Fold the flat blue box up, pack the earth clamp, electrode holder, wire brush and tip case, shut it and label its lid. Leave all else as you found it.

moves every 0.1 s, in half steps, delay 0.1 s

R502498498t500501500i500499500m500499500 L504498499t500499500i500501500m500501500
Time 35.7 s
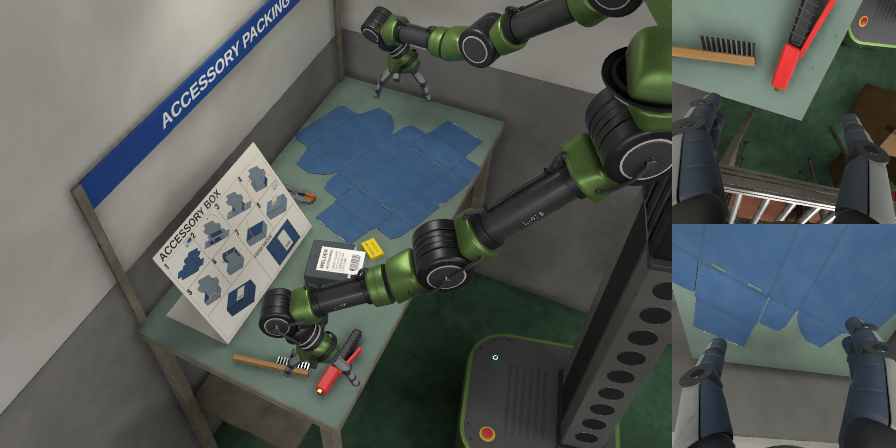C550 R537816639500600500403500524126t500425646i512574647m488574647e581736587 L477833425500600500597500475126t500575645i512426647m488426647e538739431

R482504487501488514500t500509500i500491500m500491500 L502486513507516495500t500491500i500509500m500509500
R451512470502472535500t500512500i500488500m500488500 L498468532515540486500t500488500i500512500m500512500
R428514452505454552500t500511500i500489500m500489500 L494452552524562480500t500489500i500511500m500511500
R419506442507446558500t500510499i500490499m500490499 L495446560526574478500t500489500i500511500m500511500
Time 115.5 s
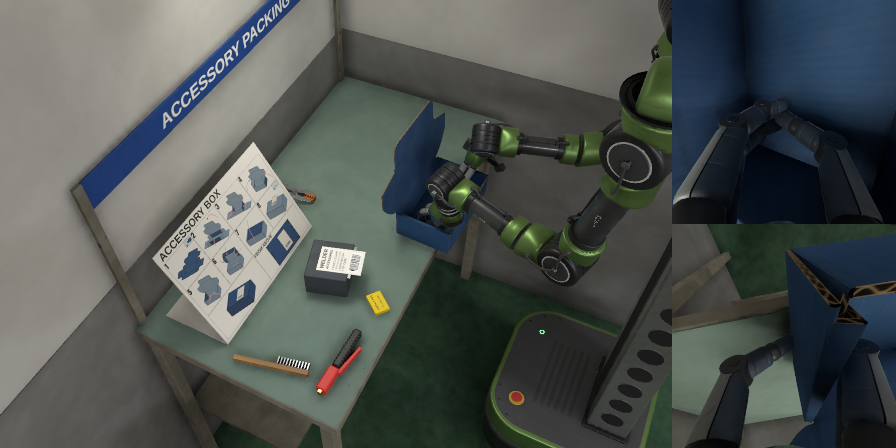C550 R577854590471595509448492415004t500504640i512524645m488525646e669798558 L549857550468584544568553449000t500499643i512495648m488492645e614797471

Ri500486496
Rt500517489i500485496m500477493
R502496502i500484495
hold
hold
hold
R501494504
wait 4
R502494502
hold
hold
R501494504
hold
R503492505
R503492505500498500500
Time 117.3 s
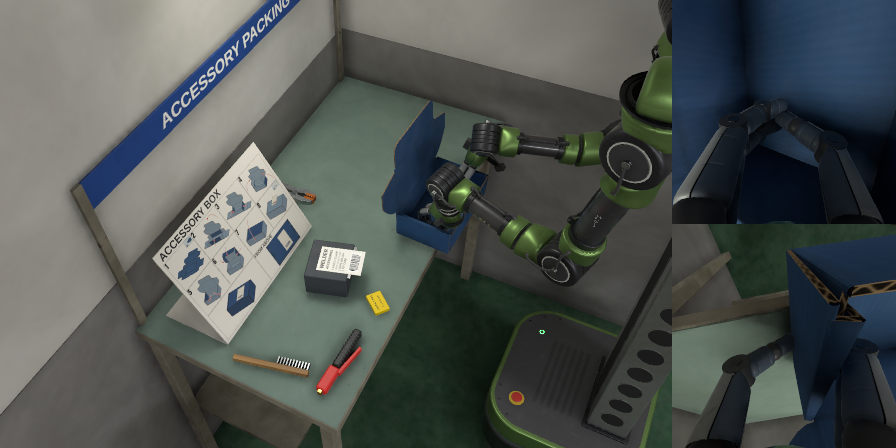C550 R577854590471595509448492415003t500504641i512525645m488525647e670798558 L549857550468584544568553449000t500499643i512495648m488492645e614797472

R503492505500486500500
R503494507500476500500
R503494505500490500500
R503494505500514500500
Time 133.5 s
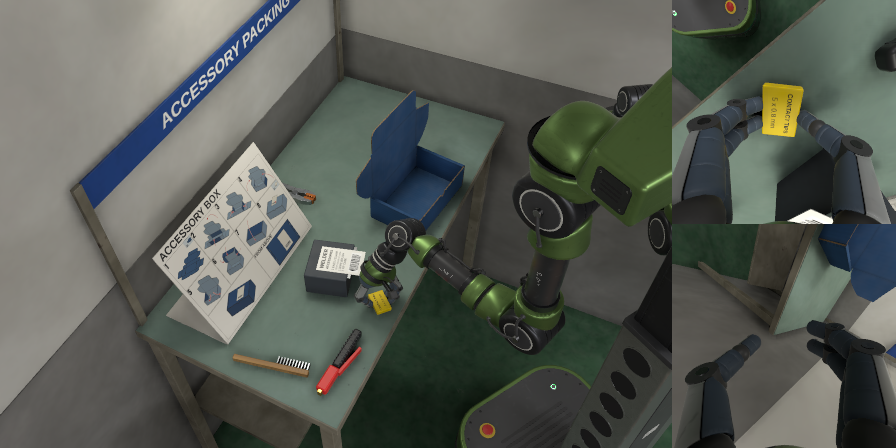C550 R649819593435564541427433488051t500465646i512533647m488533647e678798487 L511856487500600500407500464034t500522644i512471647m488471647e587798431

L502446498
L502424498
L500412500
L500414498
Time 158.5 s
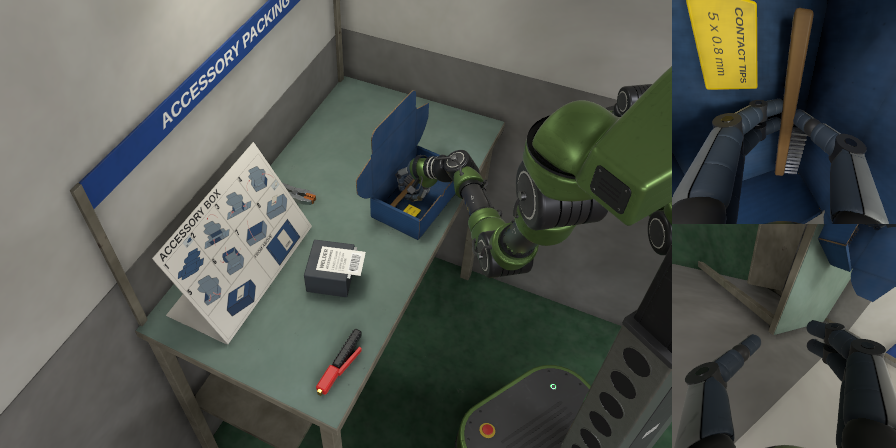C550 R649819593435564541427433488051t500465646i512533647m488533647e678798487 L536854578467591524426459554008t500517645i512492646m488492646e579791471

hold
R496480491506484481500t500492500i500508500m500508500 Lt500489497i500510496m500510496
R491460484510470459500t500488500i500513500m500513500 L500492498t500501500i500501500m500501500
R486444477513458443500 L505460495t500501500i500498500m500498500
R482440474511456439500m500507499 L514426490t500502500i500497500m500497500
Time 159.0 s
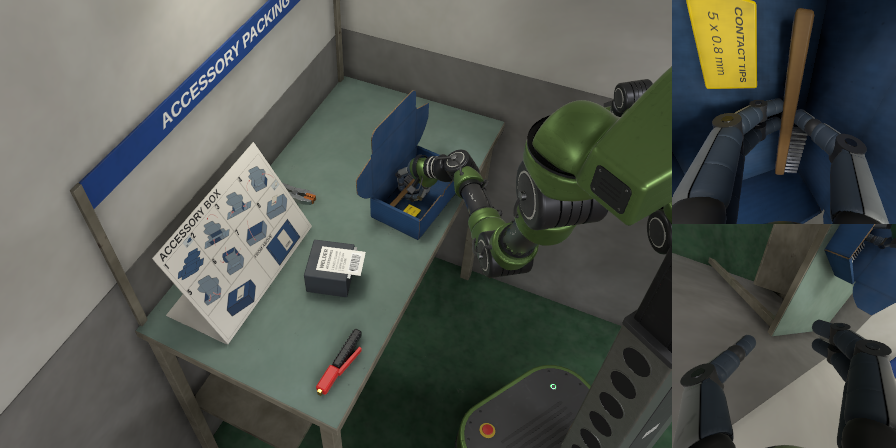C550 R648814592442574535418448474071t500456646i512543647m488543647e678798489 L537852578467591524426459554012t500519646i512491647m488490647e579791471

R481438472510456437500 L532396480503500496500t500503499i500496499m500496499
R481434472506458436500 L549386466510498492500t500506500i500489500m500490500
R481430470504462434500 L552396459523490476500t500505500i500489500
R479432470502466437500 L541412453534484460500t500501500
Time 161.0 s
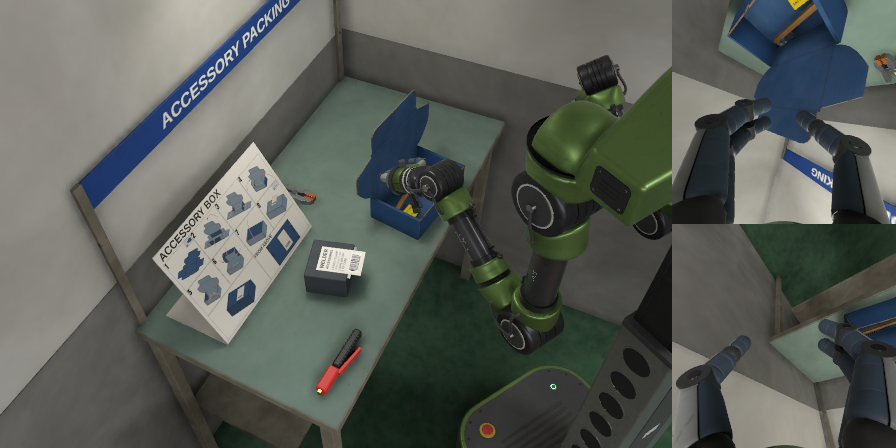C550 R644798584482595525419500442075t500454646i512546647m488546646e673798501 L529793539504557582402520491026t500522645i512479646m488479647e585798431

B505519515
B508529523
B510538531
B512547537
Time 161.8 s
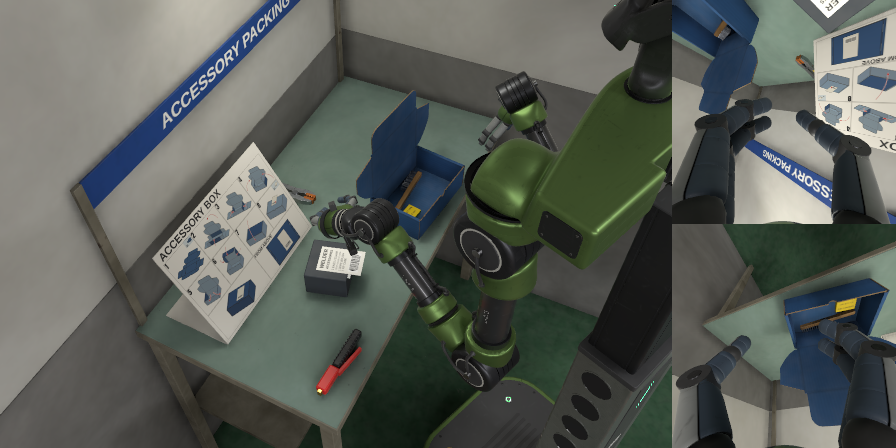C550 R580798569477595521432500427075t500454646i512546647m488546646e626798493 L478793502487557581406520472026t500522645i512479646m488479647e555798407

B515566553
B515566553
B515563551
B514560547
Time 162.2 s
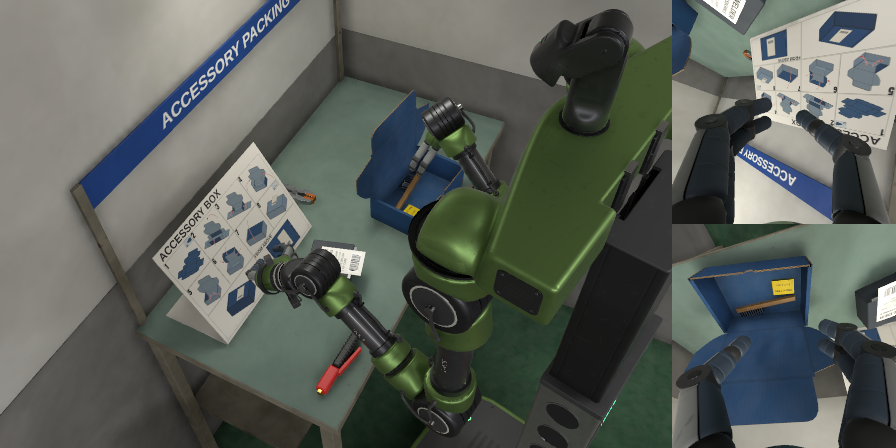C550 R534798548474595517444500417075t500454646i512546647m488546646e591798480 L443793465475557578412520457026t500522645i512479646m488479647e535798384

B513554543
B512547539
B510539533
B508531525
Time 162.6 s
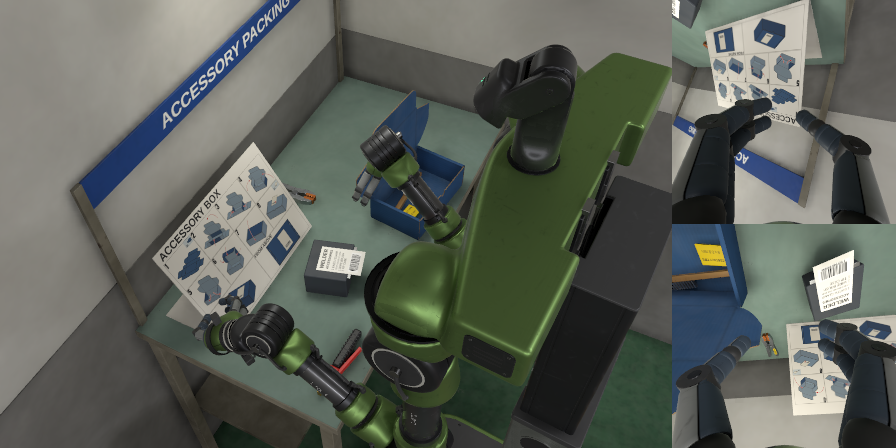C550 R502798527473595514455500411075t500454646i512546647m488546646e567798467 L421793435466557575417520447026t500522645i512479646m488479647e522798365

B506521517
B503511509
R506500503500500500500
hold
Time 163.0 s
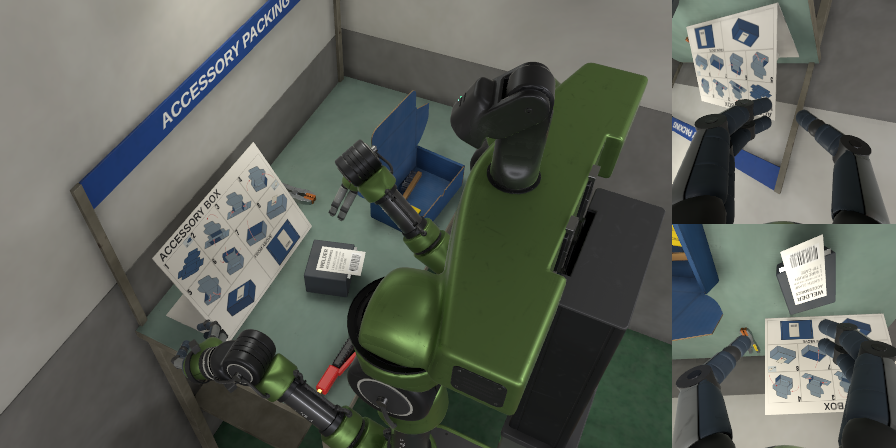C550 R494798521472595513457500409075t500454646i512546647m488546646e561798463 L416793426463557574419520444026t500522645i512479646m488479647e519798359

hold
hold
hold
hold
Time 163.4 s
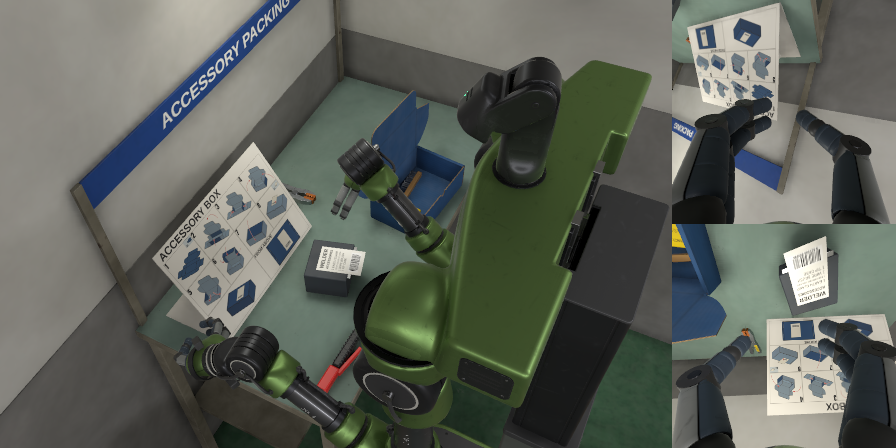C550 R495798521472595513457500409075t500454646i512546647m488546646e561798463 L417793427463557574419519444026t500522645i512479646m488479647e519798360

hold
hold
R504500501
hold
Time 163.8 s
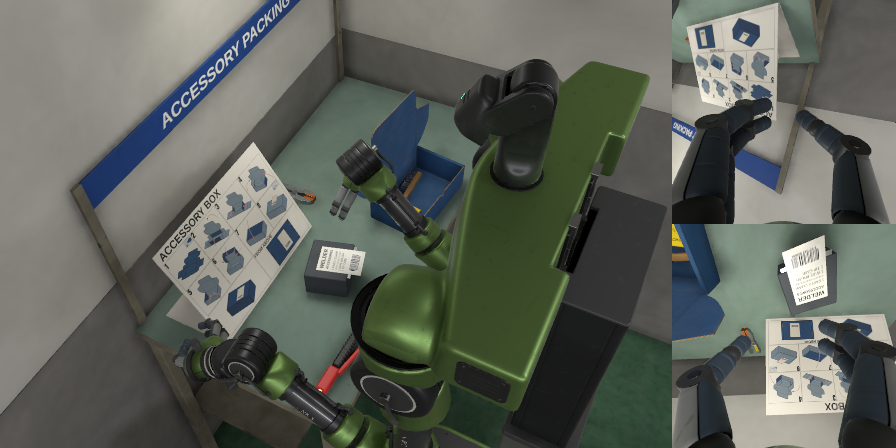C550 R494798521472595513457500409075t500454646i512546647m488546646e561798463 L417793426463557574419520444026t500522645i512479646m488479647e519798360

hold
hold
hold
R502506498e500508500 L502506498e500508500
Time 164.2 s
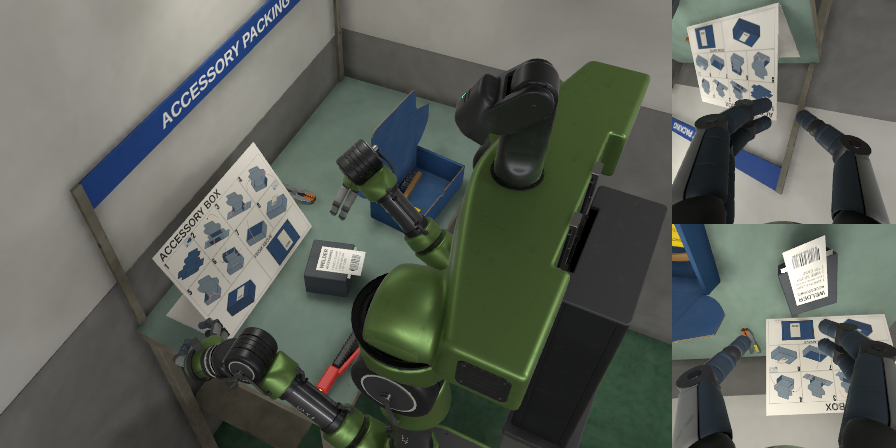C550 R494798521472595513457500410075t500454646i512546647m488546646e561798463 L417793426463557574419520444026t500522645i512479646m488479647e519798360

R502522498e500522500 L502522498e500522500
R502540498e500538500 L502540498e500538500
R502556498e504550499 L502556498e502548498
R500560500e505554497 L502560500e502552498
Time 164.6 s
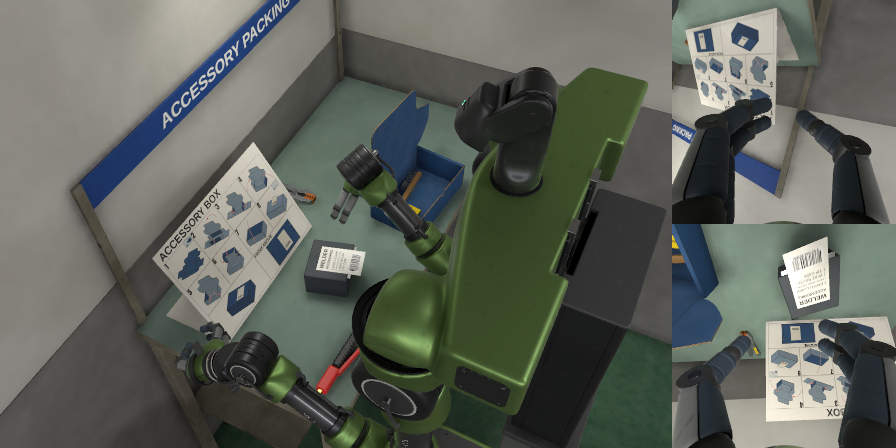C550 R494804521472595513457500410075t500454646i512546647m488546646e561803463 L417799426463557574419520444026t500522645i512479646m488479647e519803359

R502556500e502552498 L502556500e502552498
R502554498e502552498 L502552498e500550500
R502550498e500552500 L502550498e500552500
R502552498e500552500 L502552498e500552500
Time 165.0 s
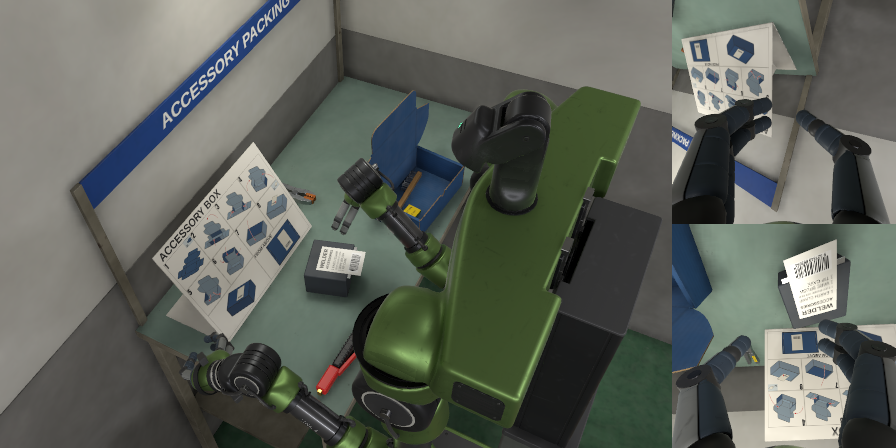C550 R494814521472595513457500410075t500454646i512546647m488546646e562812462 L417809426463557574419520444026t500522645i512479646m488479647e520812359

R500550498e498552502 L500550498e498552502
R500548500e498552502 L500548498e498552502
R502540498e493550505 L500540498e493552503
R502526500e491540506 L502526500e493542505
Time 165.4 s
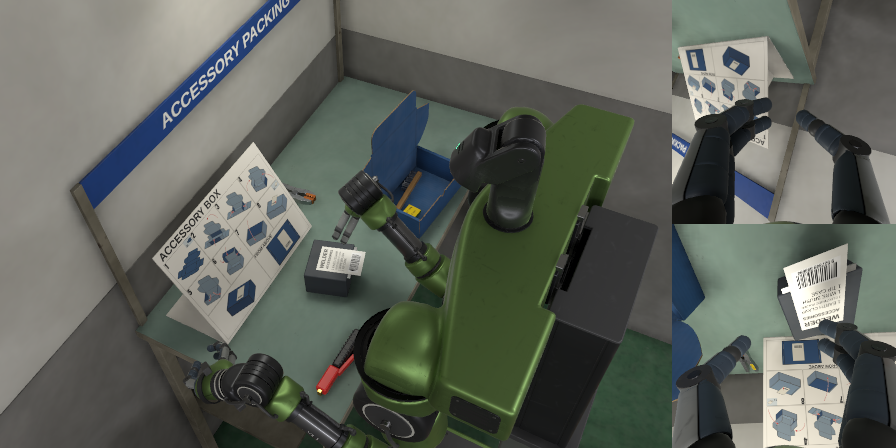C550 R494823521472595513457500409075t500454646i512546647m488546646e561821462 L417818426463557574419520444026t500522645i512479646m488479647e520821359

hold
hold
R502500498 L502500498
hold
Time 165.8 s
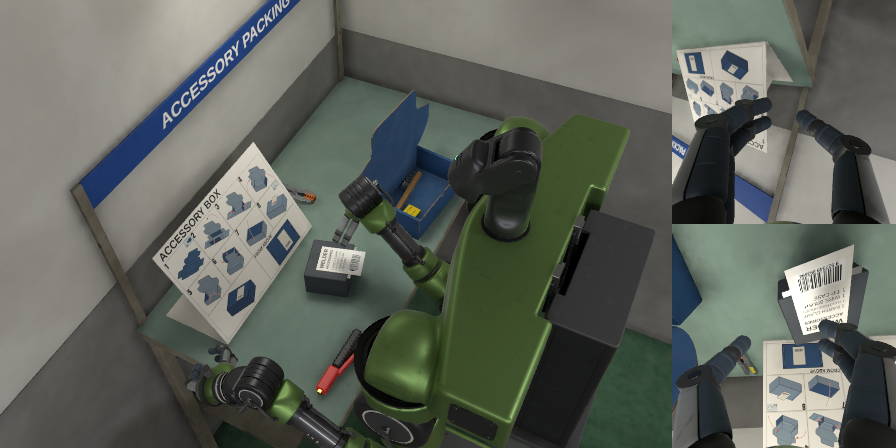C550 R494824521472595513457500410075t500454646i512546647m488546646e561824463 L417819427463557574419520444026t500522645i512479646m488479647e519824360

hold
hold
R458490531503494486500
R417478564507488473500
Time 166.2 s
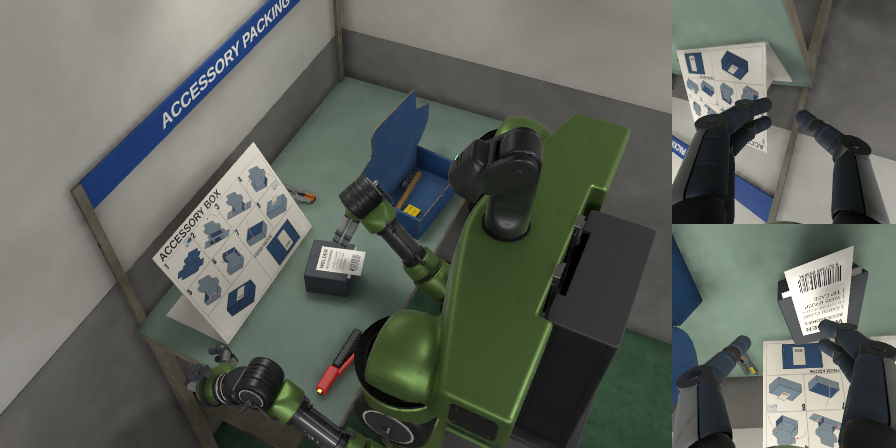C550 R493824522474596513458501409075t500454646i512546647m488546646e559824464 L417819426463557574419520444026t500522645i512479646m488479647e519824360

R384460586509486463500
R379448591510486459500
R385434593508488459500
R397424595506490458500
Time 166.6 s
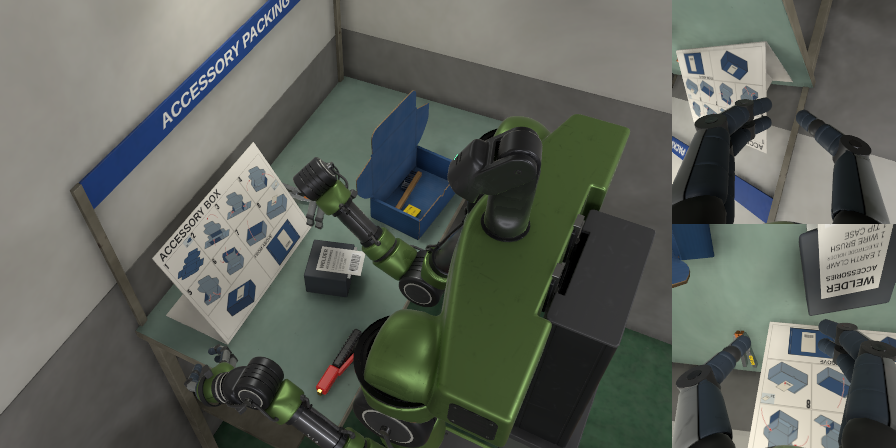C550 R473817538496599517468514406075t500454646i512546647m488546646e532814478 L416819427463557574419520444026t500522645i512479646m488479647e519824360

R414420604504496456500
R430420613502500456500
R455434630499506459500
R482452643498512465500
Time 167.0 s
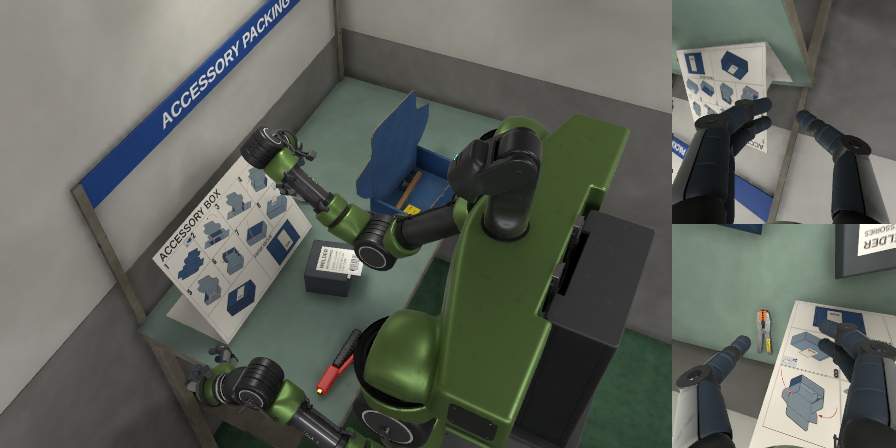C550 R460803557522596518474523406075t500454646i512546647m488546646e509794492 L417819426463557574419520444026t500522645i512479646m488479647e519824359

R513486647498518475500
R539522641502522490500
R550564625506522513500
R546596604510522536500
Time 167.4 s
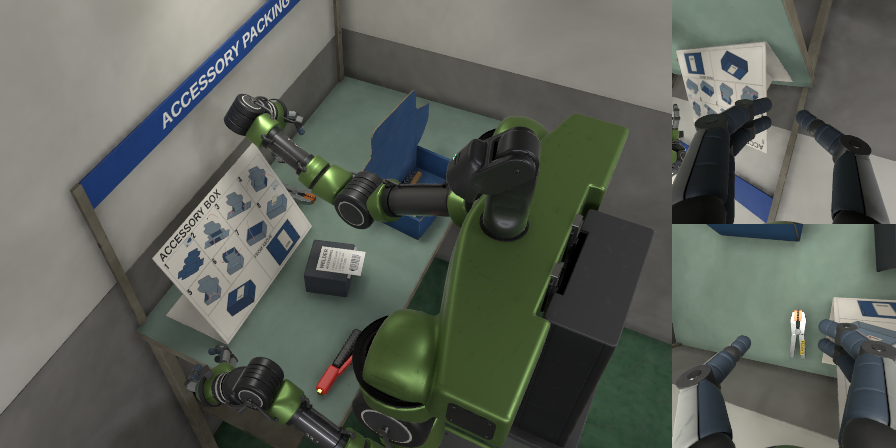C550 R463805581533594514465526410075t500454646i512546647m488546646e505779507 L417819426463557574419520444026t500522645i512479646m488479647e519824359

R518616566509514559500
R487622528509506573500
R454616483503492580500
R439602456498482577500
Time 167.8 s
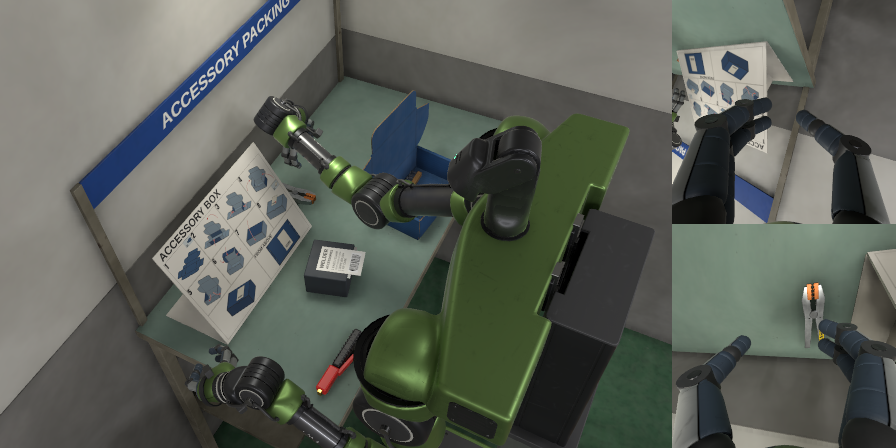C550 R461825589496599516453513412075t500454646i512546647m488546646e517791507 L417819427463557574419520444026t500522645i512479646m488479647e519824359

R451566458496482554500
R474532475
hold
R499502496499498504500
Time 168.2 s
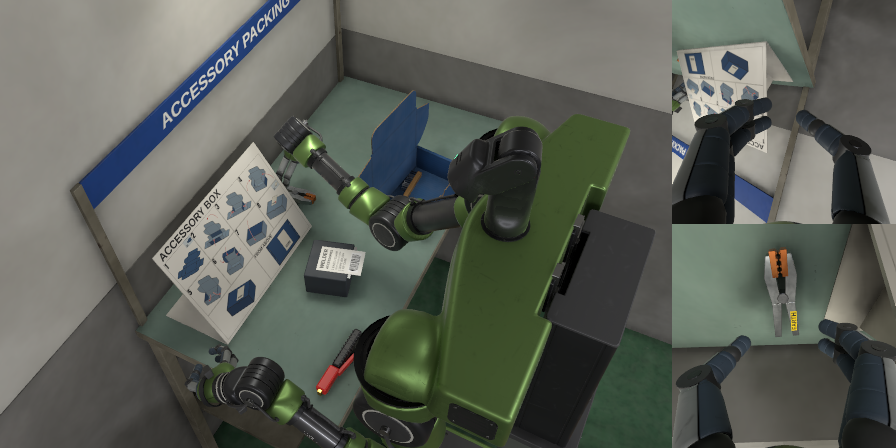C550 R454834584472595513459501409075t500454646i512546647m488546646e524800502 L417819426463557574419520444026t500522645i512479646m488479647e519824359

hold
hold
hold
hold
R498536500t500504500i500496500m500496500
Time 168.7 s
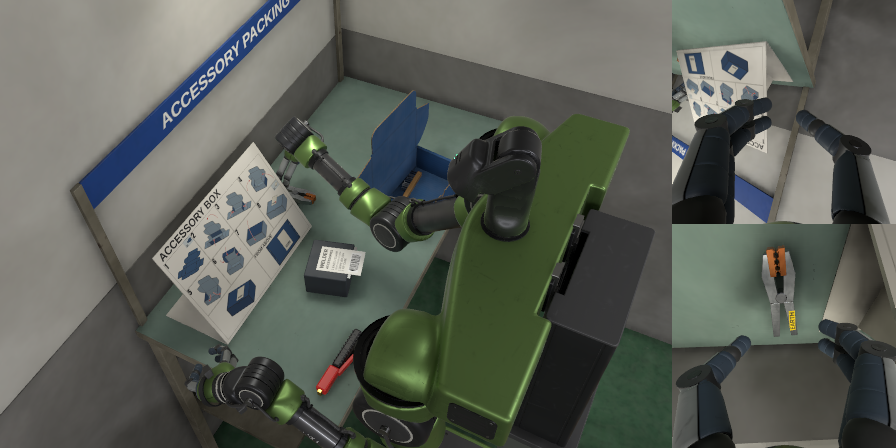C550 R454834584471595513459500409075t500454646i512546647m488546646e524800502 L417819427463557574419520444026t500522645i512479646m488479647e519824359

R496570501i500495500m500495500
R496590501t500504500m500495500
R498584500t500505500i500495500m500495500
R500572498t500505500i500495500m500495500
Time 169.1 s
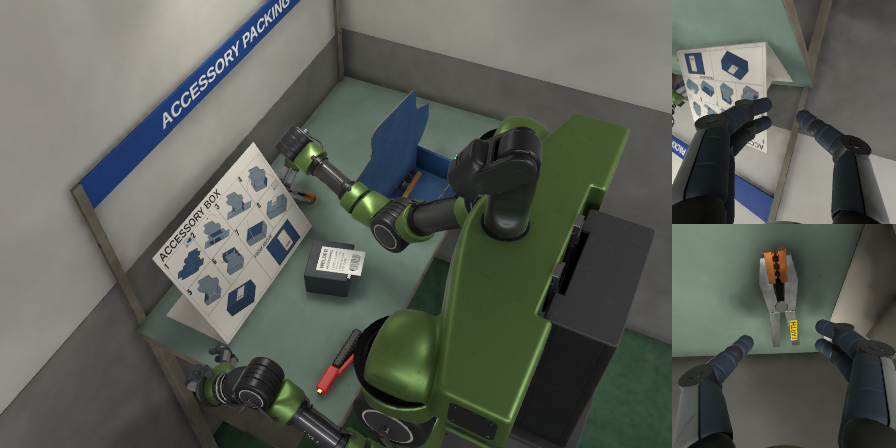C550 R453845584472595512459500409067t500457646i512541647m488542646e524801501 L417819427463557574419520444026t500522645i512479646m488479647e519824359

R502560498t500505500i500495500m500495500
R502538498t500505500i500495500m500495500
R502518498t500505500i500495500m500495500
Rt500505500i500495500m500495500
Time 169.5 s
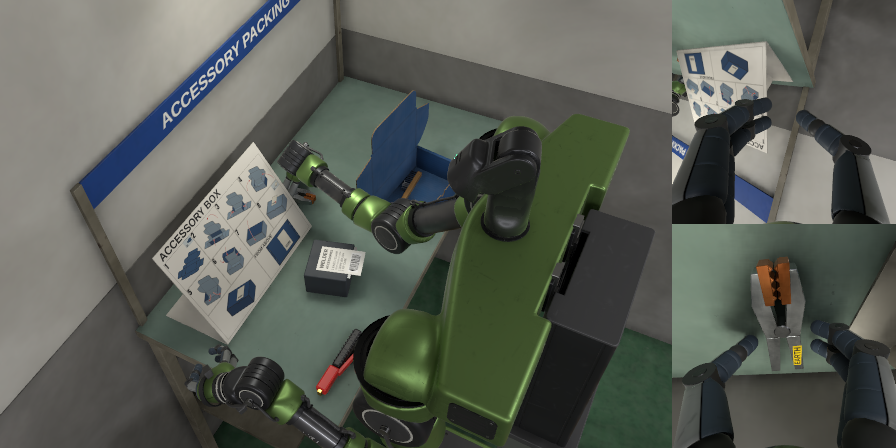C550 R453855584471595513459500409056t500463646i512536647m488536646e525801501 L417819426463557574419520444026t500522645i512479646m488479647e519824359

Rt500505500i500495500m500495500
Rt500506500i500495500m500495500
Rt500506500i500495500m500495500
Rt500506500i500495500m500495500
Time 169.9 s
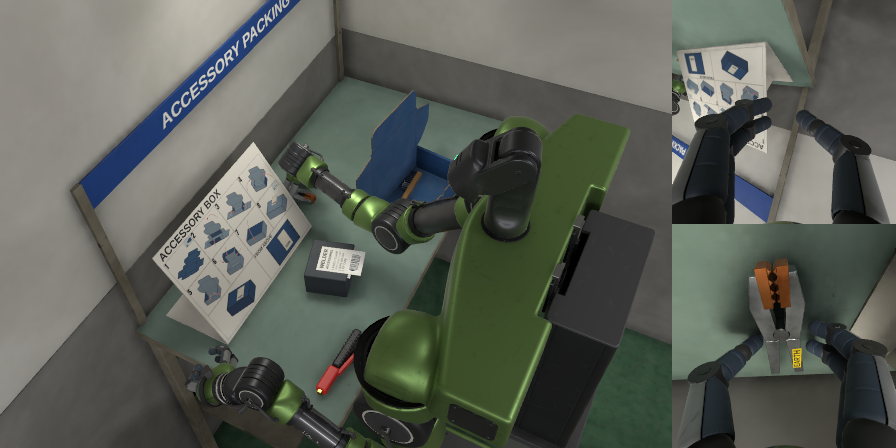C550 R453855584471595512459500409046t500470646i512534647m488530646e525801501 L417819426463557574419520444026t500522645i512479646m488479647e519824359

Rt500501500i500495500m500495500
Ri500494500m500495500
Rm500501500
Rm500501500
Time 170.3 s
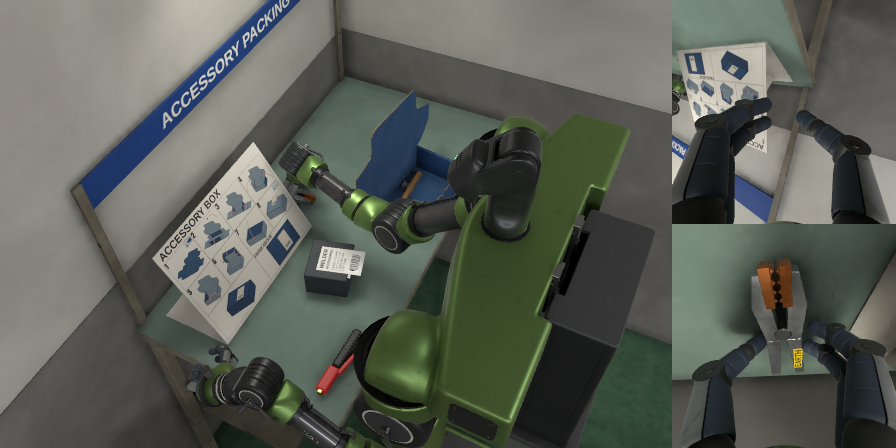C550 R453855584471595512459499409041t500471646i512533647m488526647e525801501 L417819426463557574419520444026t500522645i512479646m488479647e519824359

Ri500494500
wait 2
Ri500494500
R502500500
R502488500i500493500
R502472500i500493499
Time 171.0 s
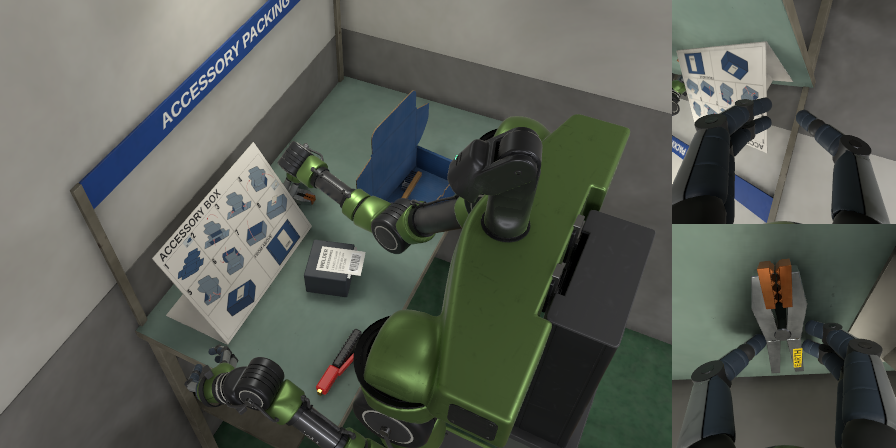C550 R453855584471595512459499409040t500471646i512530647m488528647e525801501 L417819426463557574419520444026t500522645i512479646m488479647e519824359

R502446500i500493499
R502424498t500507498i500495498m500495499
R500412498t500519494i500487496m500486496
R501412496t500528488i500481493m500478493
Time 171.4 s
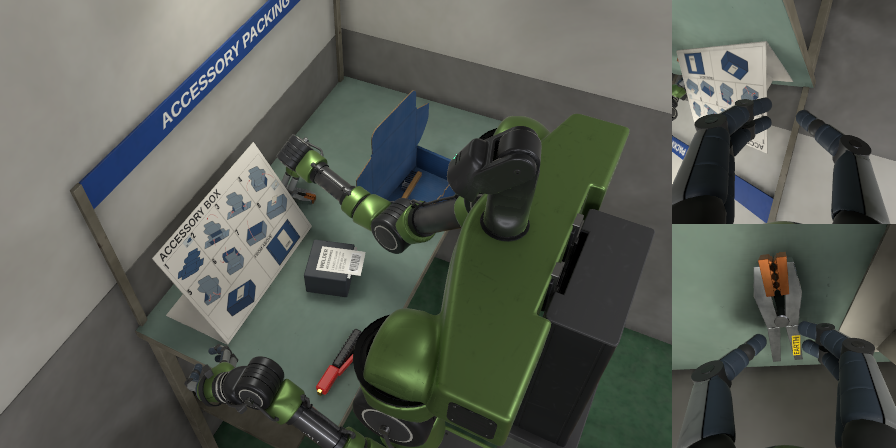C550 R453846584471595513459500409032t500475645i512522646m488525646e524800501 L417819427463557574419520444026t500522645i512479646m488479647e519824359

R500438498t500502501i500498501m500497501
Rt500495505i500502503m500501503
Rt500492507i500503504m500503504
Rt500500503m500498502
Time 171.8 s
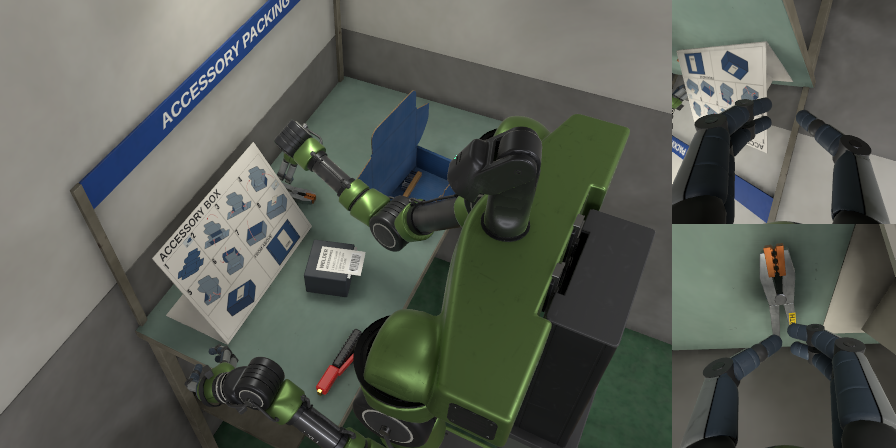C550 R453837584471595513459500409014t500485644i512515646m488516646e523799502 L417819426463557574419520444026t500522645i512479646m488479647e519824359

Rt500504501i500496501m500496501
Rt500505500i500496500m500495500
Rt500506500i500495500m500494500
Rt500506500i500495500m500494500
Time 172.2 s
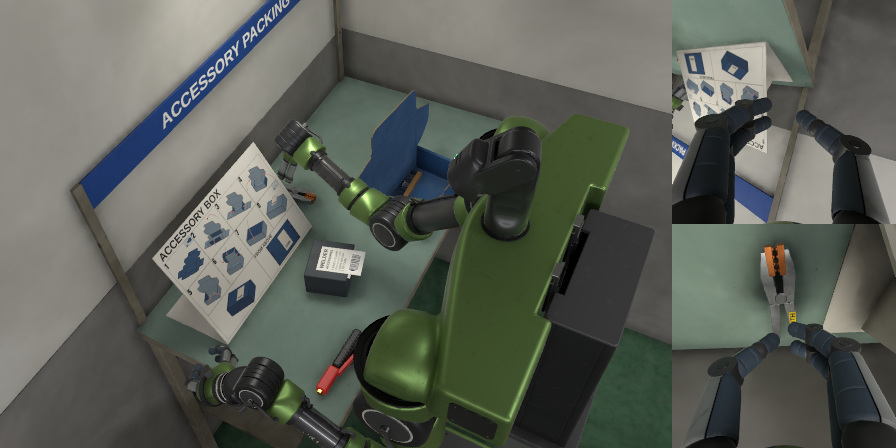C550 R453836584471595513459500409007t500488646i512511647m488512647e523799502 L417819427463557574419520444026t500522645i512479646m488479647e519824359

R500496498t500506500i500495500m500494500
Ri500495500m500494500
Rt500511495i500492497m500491496
Rt500518490i500486493m500485493
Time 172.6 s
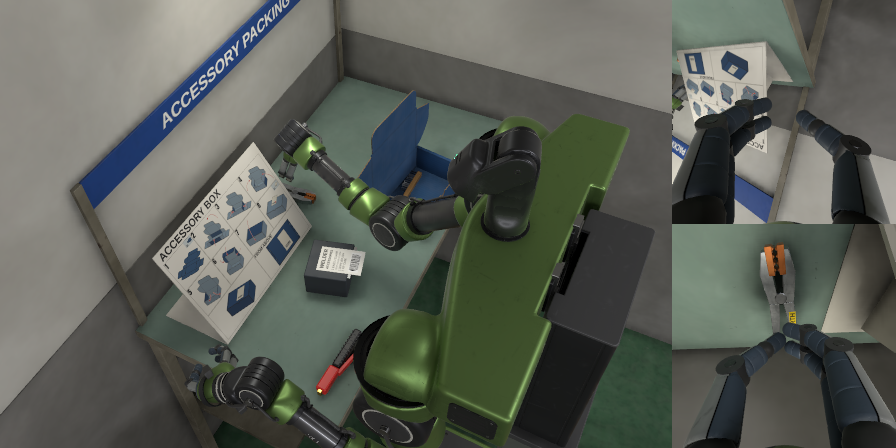C550 R453836584471595513459500409000t500494646i512506647m488506647e523799502 L417819427463557574419520444026t500522645i512479646m488479647e519824359

Rt500514492i500488494m500488494
Rt500513493i500489495m500489495
Rt500507496i500493497m500493497
Rt500501500i500499500m500499500
Rt500499500i500501500m500500499
Rm500500499
Rm500499500
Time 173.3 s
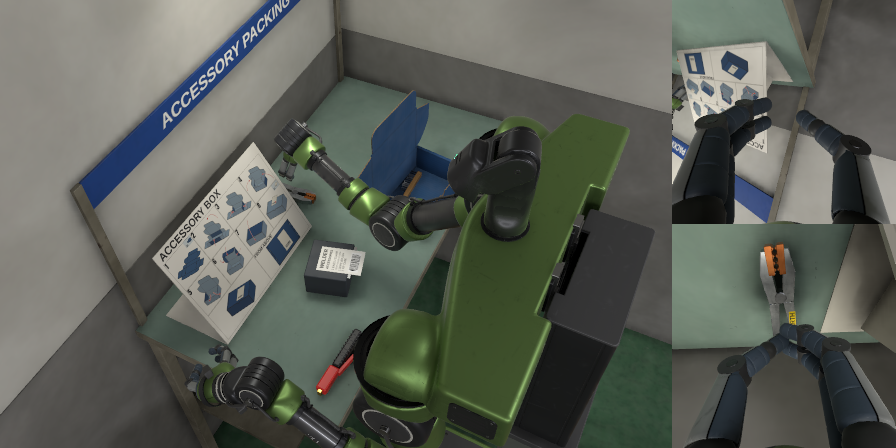C550 R453836584471595513459500409000t500496644i512505646m488505646e523799502 L417819427463557574419520444026t500522645i512479646m488479647e519824359

R502496498t500499500i500501500m500501500
R502496498498500498500t500484503i500515503m500515503
R502494498496500497500t500469503i500533502m500527502
R500494498494500497500t500460500i500537500m500539500
R500494498494498497500t500470498i500529498
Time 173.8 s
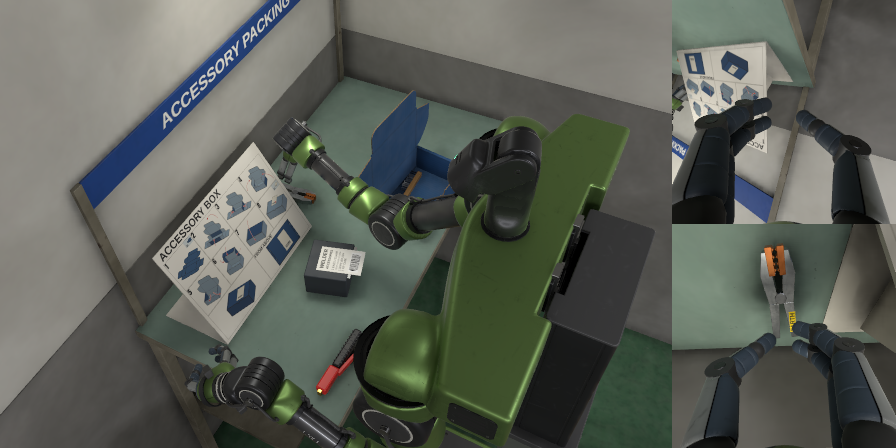C550 R453836584473596511459499409043t500469647i512531648m488528649e523798503 L417819427463557574419520444026t500522645i512479646m488479647e519824359

R500496498494498497500t500484498i500515498m500518498
R502494500
R502494500496500497500t500498500
R502494498494500497500
